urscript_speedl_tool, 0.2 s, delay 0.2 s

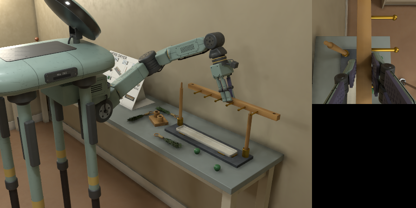R 316 571 1408, 28 91 -31, -75 0 -66, 24. Base. Camera 892, 0 40 92, 100 -1 0

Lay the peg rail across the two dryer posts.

speedl(in_tool([-0.179, -0.105, -0.066, 0.00, 0.00, 0.00]), a=5)
rq_move(226)
set_base([0.000, 0.000, 0.00])
